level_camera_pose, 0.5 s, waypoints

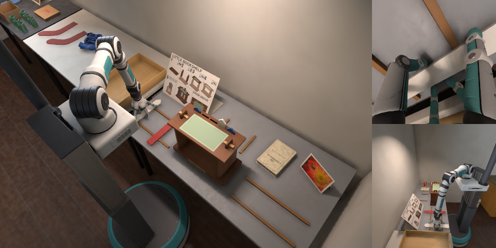R -421 1342 1134, 0 100 0, -73 0 69, 59, tips 0 -38 147, 99 -33 140, 21 31 147, -21 31 146, -99 -33 140. Base. Camera 1365, -7 79 60, 100 9 0
R395835533500600500427500569059t500500500i500500500m500500500r500500500l500500500 B500500500

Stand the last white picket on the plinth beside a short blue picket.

R395832534500600500428500569059t500499500i508498494m501500500r499500500l495499496
